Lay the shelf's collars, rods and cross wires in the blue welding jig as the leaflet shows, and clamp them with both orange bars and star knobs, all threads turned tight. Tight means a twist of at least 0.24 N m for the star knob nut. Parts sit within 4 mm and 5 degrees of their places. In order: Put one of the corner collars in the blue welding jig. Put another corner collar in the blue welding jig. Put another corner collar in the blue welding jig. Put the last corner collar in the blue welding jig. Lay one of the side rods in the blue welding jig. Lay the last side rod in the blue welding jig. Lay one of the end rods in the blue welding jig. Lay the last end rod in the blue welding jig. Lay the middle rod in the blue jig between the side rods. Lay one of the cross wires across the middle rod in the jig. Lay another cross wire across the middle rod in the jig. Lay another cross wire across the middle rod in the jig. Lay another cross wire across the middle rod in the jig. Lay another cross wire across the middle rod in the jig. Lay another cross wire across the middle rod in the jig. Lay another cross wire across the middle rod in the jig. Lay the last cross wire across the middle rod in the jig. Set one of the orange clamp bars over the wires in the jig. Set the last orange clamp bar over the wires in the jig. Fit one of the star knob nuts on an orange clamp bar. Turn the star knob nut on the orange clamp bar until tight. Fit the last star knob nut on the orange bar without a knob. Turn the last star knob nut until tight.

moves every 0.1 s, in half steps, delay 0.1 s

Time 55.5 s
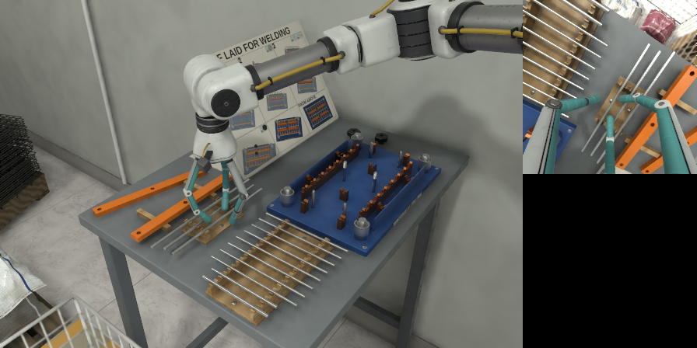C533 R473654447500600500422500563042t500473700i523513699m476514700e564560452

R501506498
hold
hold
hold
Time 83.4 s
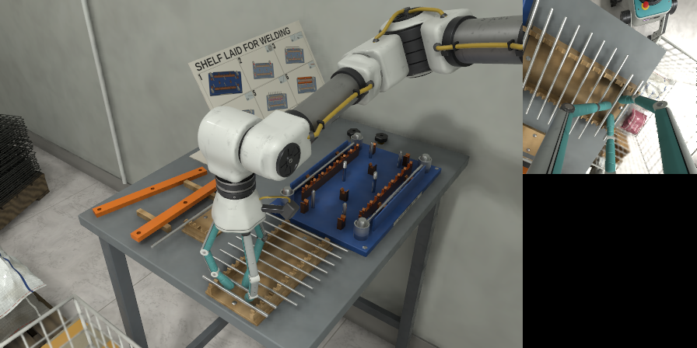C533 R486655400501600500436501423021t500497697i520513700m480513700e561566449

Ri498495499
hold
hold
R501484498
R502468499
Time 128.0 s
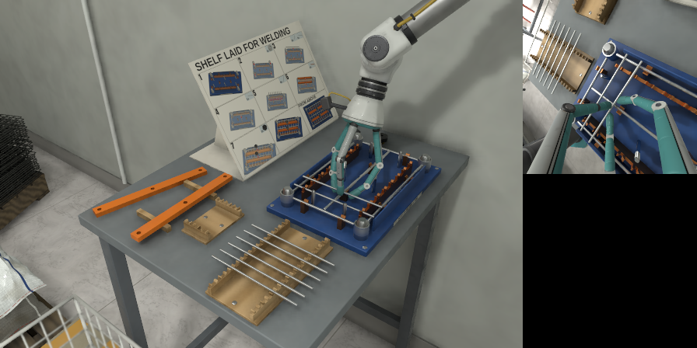C533 R536650460473590467556543571018t500498698i519512700m481511700e620521459

hold
Rt500495502i503501500m498501500
Ri502501500
Rt500495502
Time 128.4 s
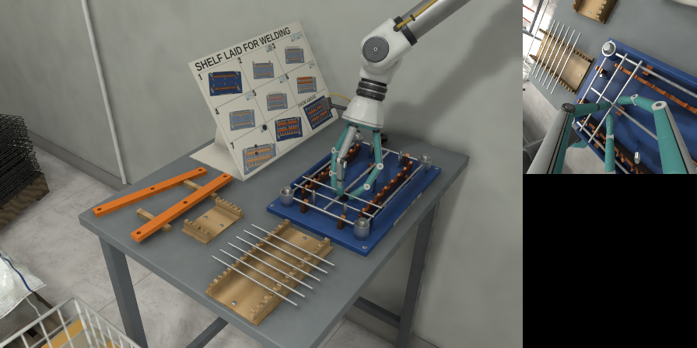C533 R536650460473590467556543571023t500494699i521512700m480512700e620521459

R501498498i502502500m498501500
Ri503502500m498501500
Rm498501500
Rt500501500i502501500m497501500
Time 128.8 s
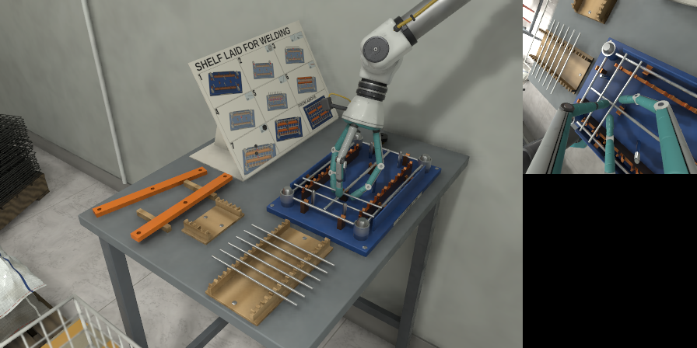C533 R536650461473590467556543571028t500492700i523515700m477513700e620521459

Rm497501500
Ri501500500m497502500
Ri502500500m498502500
Rm498501500
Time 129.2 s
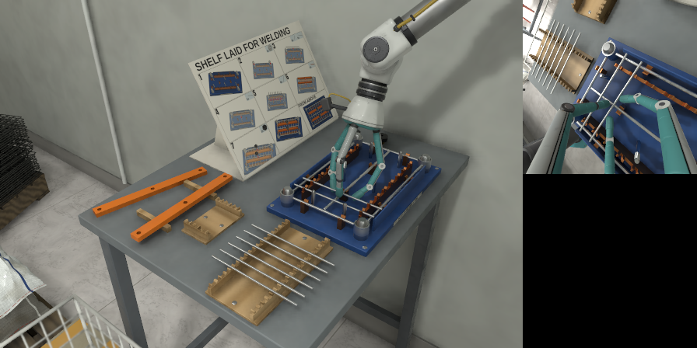C533 R536650461473590467556543571031t500493700i525515700m474515700e620521459

Ri502501500
hold
Rt500500499
hold
hold
R499496498
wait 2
R505484503
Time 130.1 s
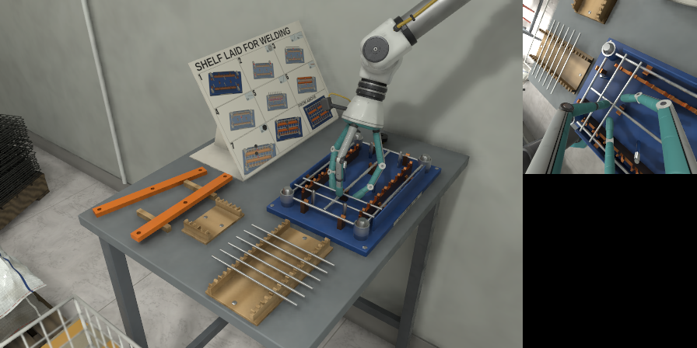C533 R536650461473590467556543571033t500493699i527516700m473515700e620521459

R508470506502500499500
R502458499505500497500
R487456483507500494500
R461464452512500491500
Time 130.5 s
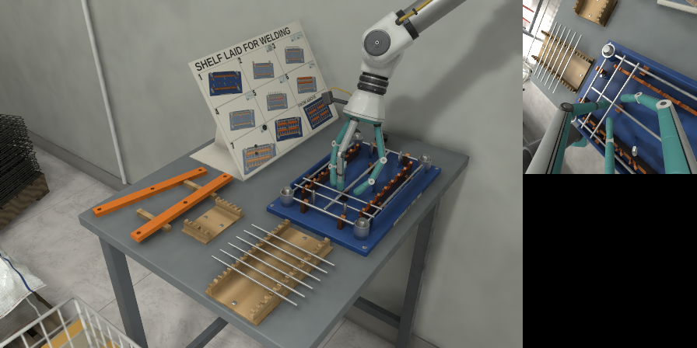C533 R537645461474591468556541572033t500493699i527516700m473515700e622518458

R438472427517502485500
R418482401524500479500e435514513
R409490387527502476500
R401496381529502478500
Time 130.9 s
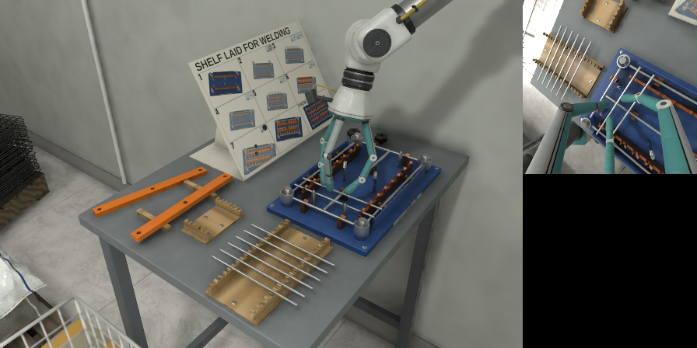C533 R527641450483596478560528575033t500493699i527516700m473515700e612518460

R402502385529502478500
R411510397526502483500
R425520412523502486500
R449532439516502490500
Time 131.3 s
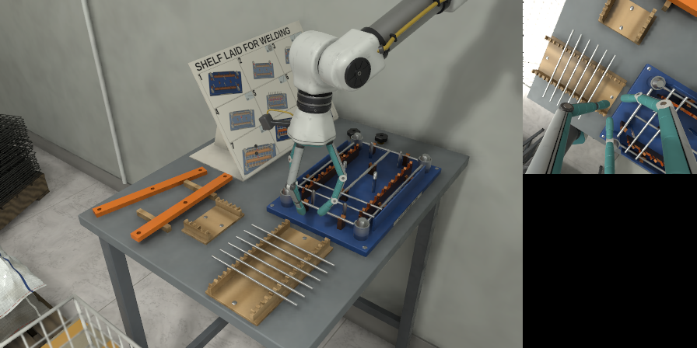C533 R511643433496600494562508578033t500493699i527516700m473515700e594540462

R471534462511502493500
R489526482
hold
hold
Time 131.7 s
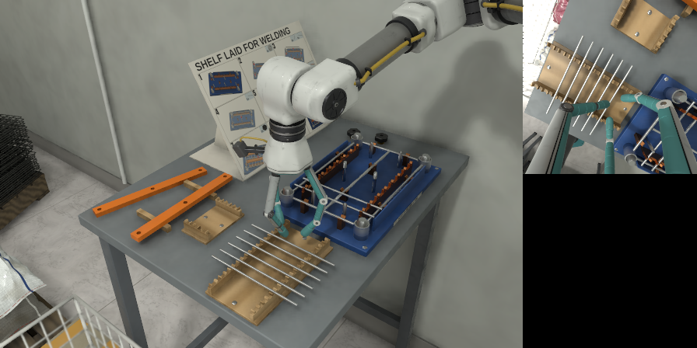C533 R506648427500600500563500577033t500493699i527516700m473515700e587550461

hold
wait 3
R504498499
hold
hold
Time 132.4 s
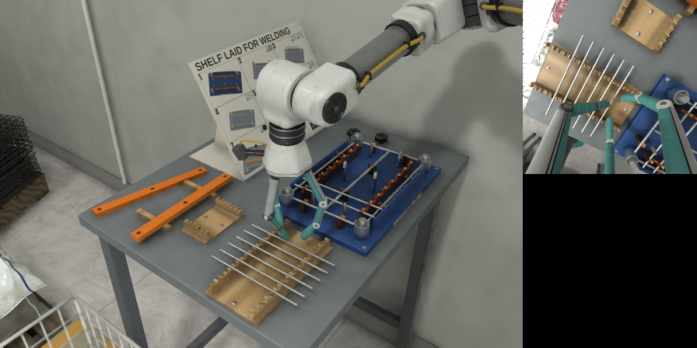C533 R506648427500600500563500577033t500493699i527516700m473515700e587550461

hold
Rt500498500i498499499m502499499
hold
Ri499499500
Rm501500500
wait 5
R503508497
R504518499
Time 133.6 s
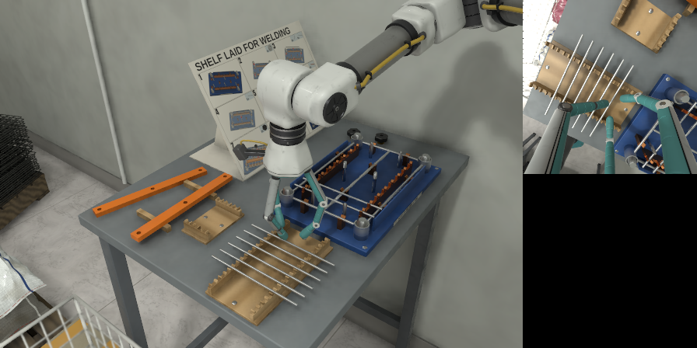C533 R506648427500600500563500577032t500491699i525515700m475514699e588550461

R504528499
R502528499
R501522498
R501516498
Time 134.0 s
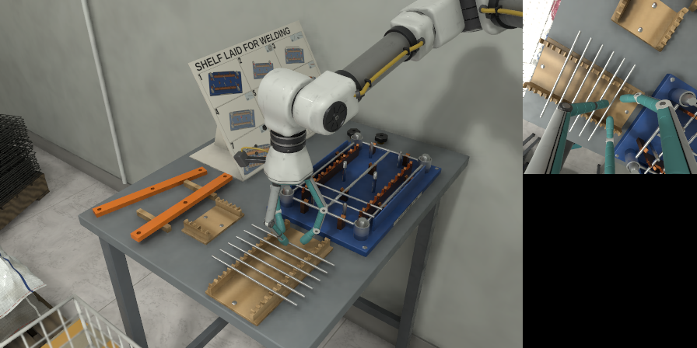C533 R506653427500600500563500577032t500491699i525515700m475514699e587552461

hold
hold
hold
hold
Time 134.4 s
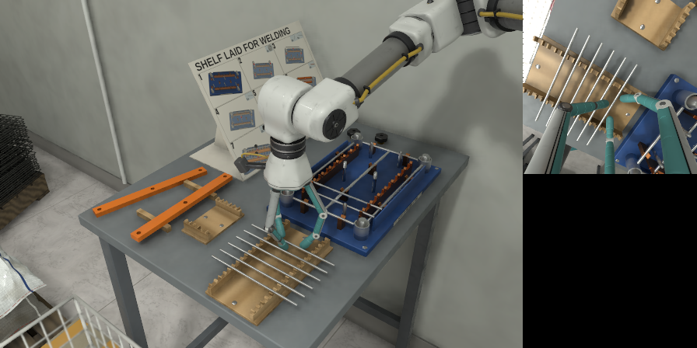C533 R506655427500600500563500577032t500491699i525515700m475514699e587552461

Rt500505498i498498500m502499501
hold
Rt500505498i497499500
Rt500504499i497499500m503498500
Rm503498500
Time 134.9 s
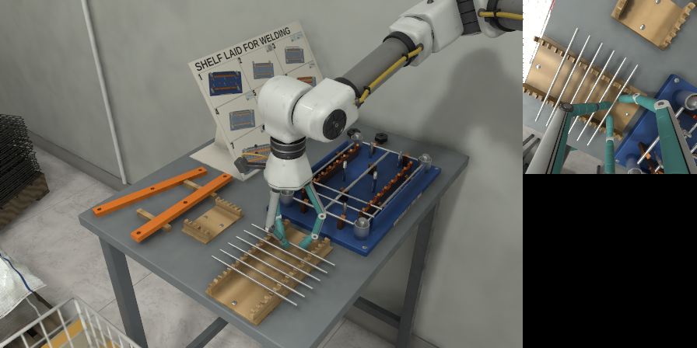C533 R506655427500600500563500577024t500496697i522513700m477513700e587552461

Rt500503499i498498500m503498500
Rt500504499i497498500m503498500
Rt500505498m504498499
Ri497498500m504497499
